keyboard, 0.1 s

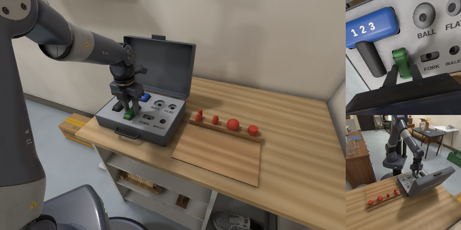R -172 442 515, -1 100 0, 92 1 -39, 33. Camera 517, -2 67 74, 100 3 0

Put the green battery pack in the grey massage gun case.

> d1 z24
